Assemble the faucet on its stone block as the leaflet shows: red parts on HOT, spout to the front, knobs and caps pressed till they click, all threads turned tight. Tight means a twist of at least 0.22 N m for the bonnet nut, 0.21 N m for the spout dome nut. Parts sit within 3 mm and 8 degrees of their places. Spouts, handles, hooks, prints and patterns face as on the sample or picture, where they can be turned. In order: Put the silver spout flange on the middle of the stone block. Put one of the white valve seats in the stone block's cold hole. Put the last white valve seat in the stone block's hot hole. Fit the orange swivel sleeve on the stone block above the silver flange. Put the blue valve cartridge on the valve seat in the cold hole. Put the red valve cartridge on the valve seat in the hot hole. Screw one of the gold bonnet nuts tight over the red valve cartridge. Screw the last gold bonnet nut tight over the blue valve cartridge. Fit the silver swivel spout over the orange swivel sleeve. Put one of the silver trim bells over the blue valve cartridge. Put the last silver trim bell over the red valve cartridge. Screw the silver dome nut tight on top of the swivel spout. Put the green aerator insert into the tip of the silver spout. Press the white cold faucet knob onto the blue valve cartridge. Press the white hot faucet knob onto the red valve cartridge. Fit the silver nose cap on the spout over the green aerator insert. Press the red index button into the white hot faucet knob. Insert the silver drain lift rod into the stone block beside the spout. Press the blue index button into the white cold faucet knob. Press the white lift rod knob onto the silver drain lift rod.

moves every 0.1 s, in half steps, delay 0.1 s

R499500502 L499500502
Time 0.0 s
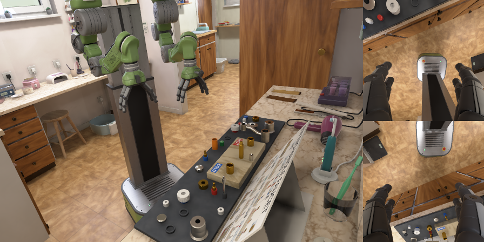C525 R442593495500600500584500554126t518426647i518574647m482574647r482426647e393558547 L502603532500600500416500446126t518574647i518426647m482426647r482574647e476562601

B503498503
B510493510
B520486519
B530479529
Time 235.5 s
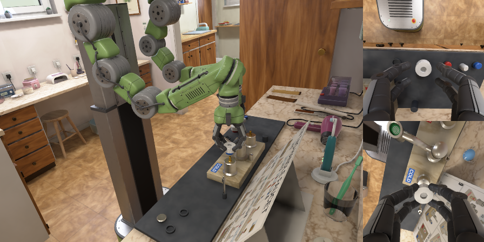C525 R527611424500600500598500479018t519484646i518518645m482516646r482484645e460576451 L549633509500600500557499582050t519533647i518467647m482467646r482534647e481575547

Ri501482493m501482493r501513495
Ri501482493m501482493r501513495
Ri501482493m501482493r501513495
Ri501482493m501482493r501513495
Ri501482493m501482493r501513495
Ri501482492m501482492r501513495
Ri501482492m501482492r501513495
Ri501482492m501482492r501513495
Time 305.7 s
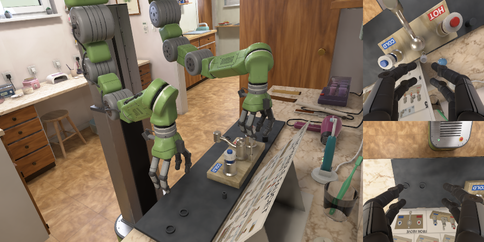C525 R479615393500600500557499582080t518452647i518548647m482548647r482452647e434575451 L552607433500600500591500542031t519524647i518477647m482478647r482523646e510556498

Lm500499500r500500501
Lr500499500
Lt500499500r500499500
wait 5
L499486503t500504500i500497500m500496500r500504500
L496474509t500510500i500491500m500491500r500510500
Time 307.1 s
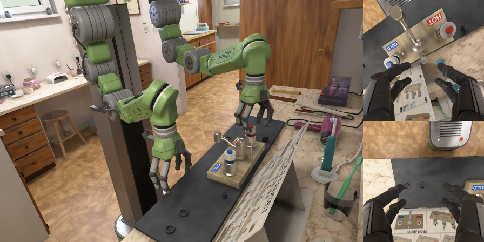C525 R480615392500600501557499582080t518452647i518548647m482548647r482452647e434575451 L550600438501600499591500542060t519539647i518463647m482463647r482538647e508555502

L454500605
L454500605
L453502603
L454502600
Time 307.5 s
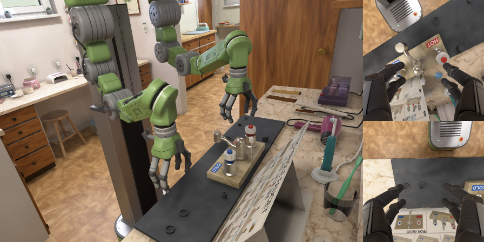C525 R479615393500600501557499582080t518452647i518548647m482548647r482452647e434575451 L542599456501600499591500542079t519548647i518453647m482453647r482548647e498561519

Re502502499 L456502596e447494581
L459502590
L468502569
L480502546
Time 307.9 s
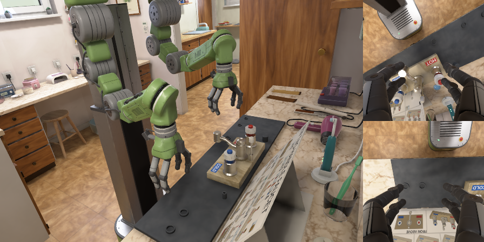C525 R479615393500600501557499582080t518452647i518548647m482548647r482452647e435575451 L532599478501600499591500542079t519548647i518452647m482453647r482548647e487561537

L490500522
hold
hold
hold
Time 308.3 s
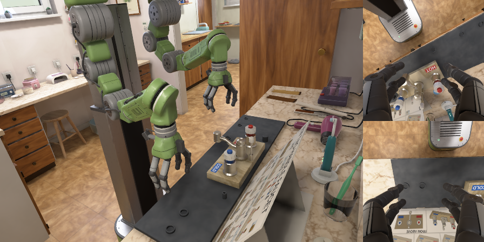C525 R480615393500600500557499582080t518452647i518548647m482548647r482452647e435576451 L529599484500600499591500542079t519548647i518452647m482453647r482548647e484561541

hold
hold
L499500503
hold
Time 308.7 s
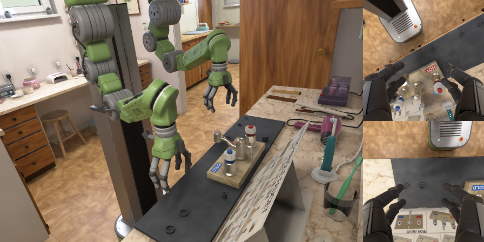C525 R479615393500600500557499582080t518452647i518548647m482548647r482452647e435576451 L529599484500600500591500542079t519548647i518452647m482453647r482548647e484561541

hold
hold
hold
hold
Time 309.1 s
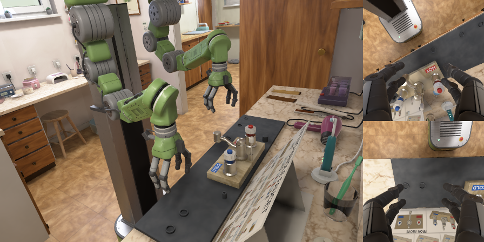C525 R480615393500600500557499582080t518452647i518548647m482548647r482452647e435576451 L529600484500600500591500542079t519548647i518452647m482453647r482548647e484561541

hold
hold
hold
hold
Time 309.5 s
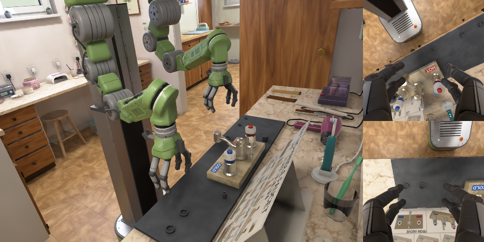C525 R479615393500600500557499582080t518452647i518548647m482548647r482452647e435576451 L529600484500600500591500542079t519548647i518452647m482453647r482548647e484561541

done
